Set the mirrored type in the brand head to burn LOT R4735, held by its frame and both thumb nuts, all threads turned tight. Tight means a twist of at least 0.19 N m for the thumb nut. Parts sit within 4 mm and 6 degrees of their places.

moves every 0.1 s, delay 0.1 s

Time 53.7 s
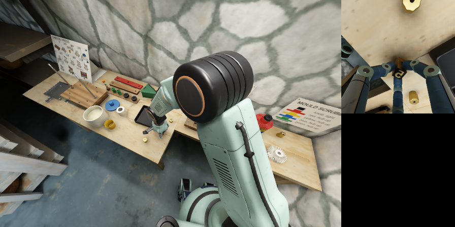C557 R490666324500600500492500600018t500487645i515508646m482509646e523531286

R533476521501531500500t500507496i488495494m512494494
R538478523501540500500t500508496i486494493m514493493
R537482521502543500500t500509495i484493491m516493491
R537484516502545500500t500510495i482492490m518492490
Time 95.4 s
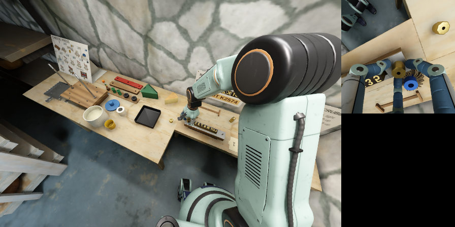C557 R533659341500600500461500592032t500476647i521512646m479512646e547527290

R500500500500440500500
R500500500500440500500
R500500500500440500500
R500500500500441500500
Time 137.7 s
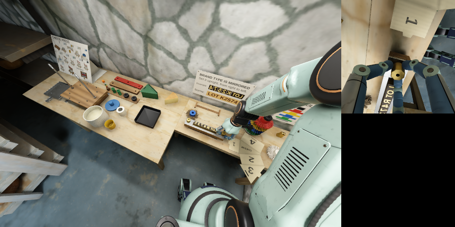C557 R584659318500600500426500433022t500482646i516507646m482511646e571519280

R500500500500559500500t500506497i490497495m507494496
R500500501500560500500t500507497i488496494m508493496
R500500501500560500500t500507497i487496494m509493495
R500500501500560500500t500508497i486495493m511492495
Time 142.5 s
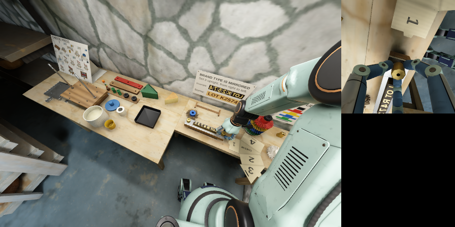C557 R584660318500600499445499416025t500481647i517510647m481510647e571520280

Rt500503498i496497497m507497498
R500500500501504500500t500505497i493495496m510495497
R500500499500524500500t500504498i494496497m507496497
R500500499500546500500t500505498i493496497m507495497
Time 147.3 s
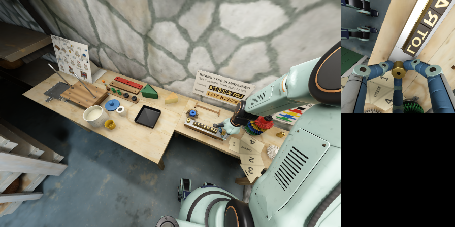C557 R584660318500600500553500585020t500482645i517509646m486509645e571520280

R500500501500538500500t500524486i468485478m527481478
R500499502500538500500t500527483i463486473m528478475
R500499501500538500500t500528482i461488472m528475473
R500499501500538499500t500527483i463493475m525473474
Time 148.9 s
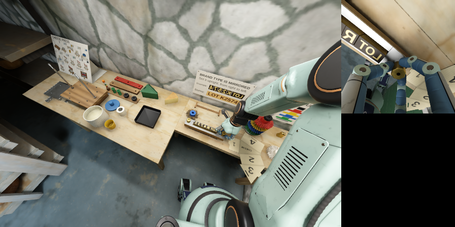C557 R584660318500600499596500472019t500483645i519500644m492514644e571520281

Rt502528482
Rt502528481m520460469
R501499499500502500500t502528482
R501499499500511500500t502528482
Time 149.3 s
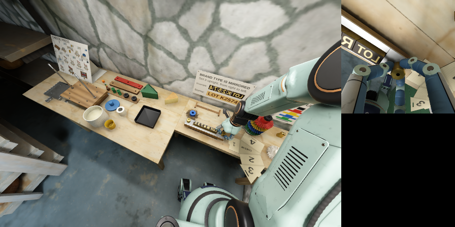C557 R584660318500600500595500470018t500483645i517502644m488512645e572520280

R501499499500524500500t502528482
R501499499500522500500t502528482
R501499499500511500500t502528482
Rt502528482
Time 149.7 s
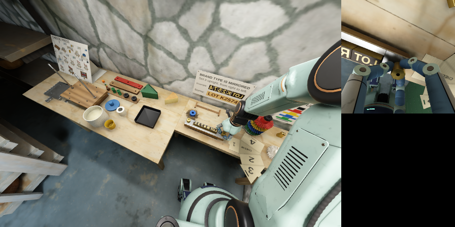C557 R584660318500600500585500448018t500483645i517502644m488513645e571520280

Rt502528482
Rt502526484i460502475m524464470
Rt501512494i479499490m515481488
Rt500499500i501500500m500500501
Rt500498500i502502500m498501500
Rt500497500i503504500m495502500
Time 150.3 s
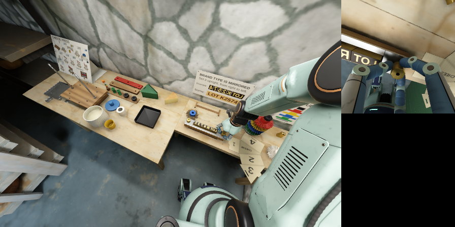C557 R584660318500600500585500447023t500480646i520501645m488514646e571520280

hold
Rt500499499
hold
hold
R500498500
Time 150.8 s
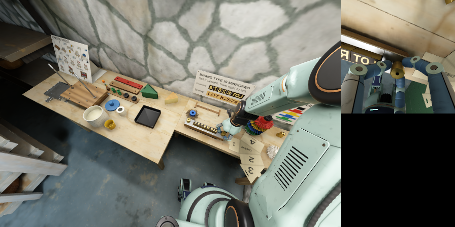C557 R584660318500600500584500446028t500478645i521505644m484515645e571520280

R499494501
R499489501
R499484500t500497501i502504501m495500501
R500477500t500484502i513512502m483505501
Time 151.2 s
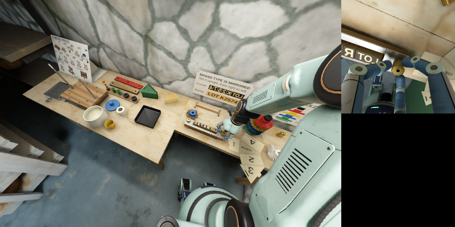C557 R583655318500600500584500446029t500478645i522505645m483515645e570517277

R500470500t500475502i520517502m476509501
R500461500i517514501
R500454500i510509500m488505500
R500456500t500496500
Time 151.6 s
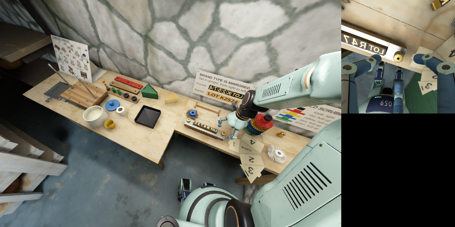C557 R584639318500600500584500446076t500454647i540522647m461523647e567510265

R500465499
R500479500
hold
hold
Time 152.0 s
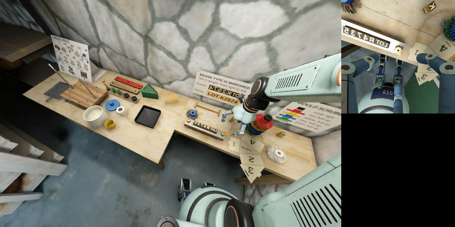C557 R584629318500600500584500446079t500452647i541523646m459524647e564507258

hold
R500500500
hold
hold
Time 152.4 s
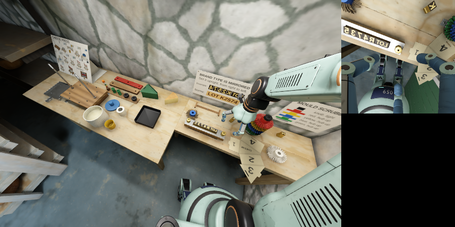C557 R583629318500600500584500446079t500452647i541523646m459524647e564507258

hold
hold
hold
hold
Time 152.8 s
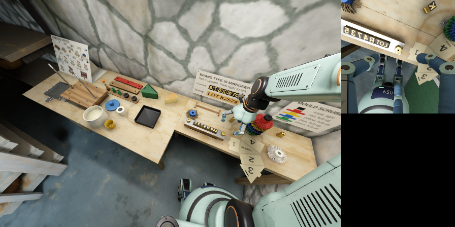C557 R583629318500600500584500446079t500452647i541523646m459524647e564507258

done
